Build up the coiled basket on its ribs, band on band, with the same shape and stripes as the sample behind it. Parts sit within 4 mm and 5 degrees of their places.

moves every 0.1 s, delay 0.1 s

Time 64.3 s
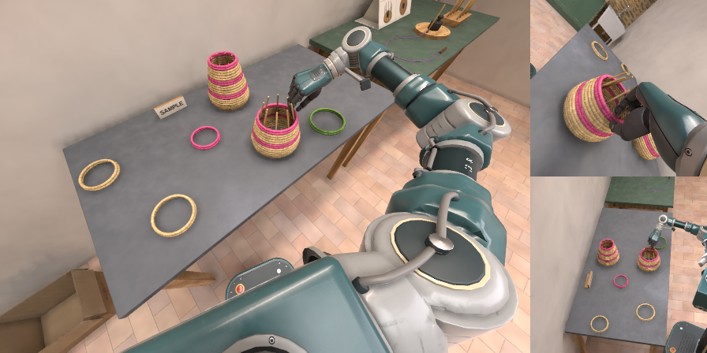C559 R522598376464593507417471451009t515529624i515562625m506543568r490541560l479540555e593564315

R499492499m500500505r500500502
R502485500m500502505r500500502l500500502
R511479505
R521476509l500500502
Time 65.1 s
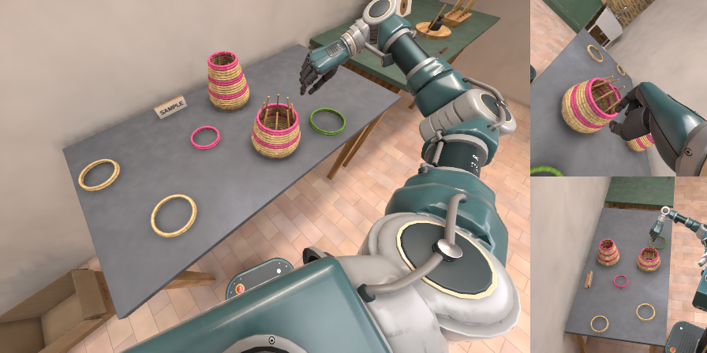C559 R531583380464593507417471452010t515529624i515565625m507543575r490540566l478540559e592560316

R468472470
R462484465500502501500
R459494463500502501500
R458498463500502502500
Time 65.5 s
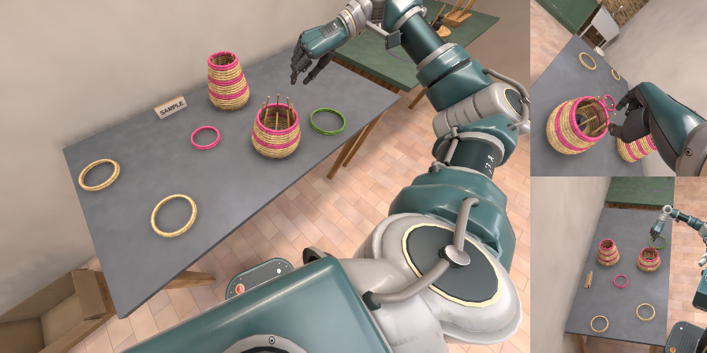C559 R520571370464593507415471455017t515524624i515569625m507544574r490540566l479539559e596556314

R457499463500502502500
R458500462499502501500e502499498
R458500462499502501500e499499501
R458500462500502501500e496500504
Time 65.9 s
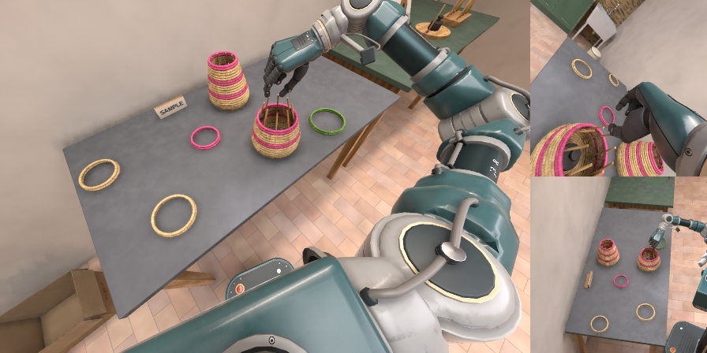C559 R503570354464593508414470458017t515524624i515569625m507544574r490540566l479539559e598557312

R458500463500502501500e493501507
R458499463500502502500e491500509
R458501462500502502500e487501512
R459504462500502501500e484501514
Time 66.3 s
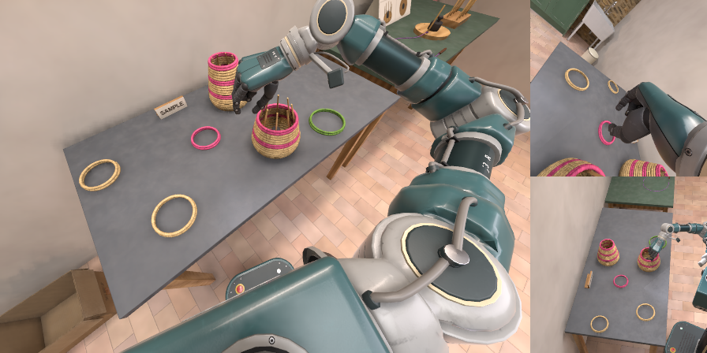C559 R485571339463593509413469461017t515524624i515569625m507544574r490540566l479539559e594557315

R461509464499502501500e481501515
R463515466499502501500e480503515
R466522469500502501500e480506514
R470527472e482508512
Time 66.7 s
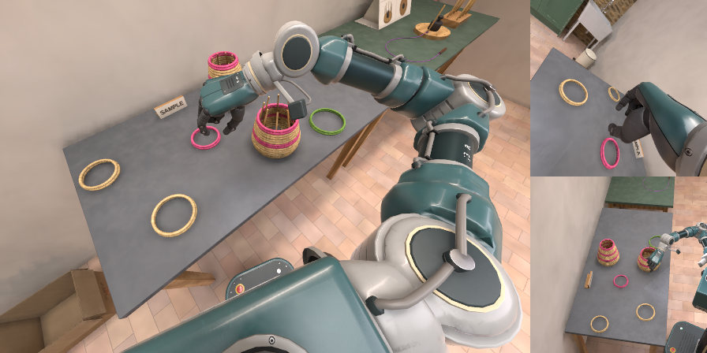C559 R469574323463592509412468464017t515524624i515569625m507544574r490540566l479539559e586556322

R474531475500501501500
R477534478500502501500
R479536480
R481537481500501501500
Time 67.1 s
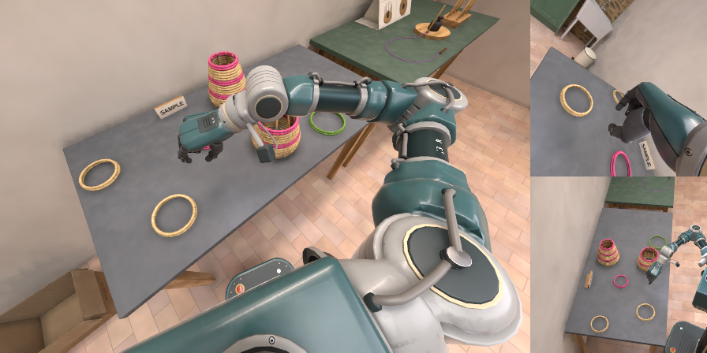C559 R458587313462592510412468466017t515524624i515569625m507544574r490540566l479539559e577561327

R482537482500501501500
R482537482500502501500
R482537483
R483536483500501500500
